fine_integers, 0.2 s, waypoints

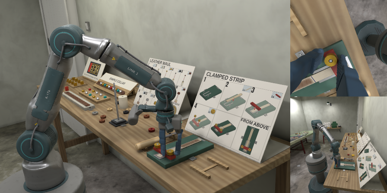R 367 -347 871, -4 6 -100, -58 81 7, 36. Camera -395 -1073 1434, 65 69 -30, 71 -70 -9
36693,-34685,87131,9560,-29737,-1052,3580

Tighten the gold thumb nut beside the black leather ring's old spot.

36184,-35316,87094,16237,-26425,-1070,3580
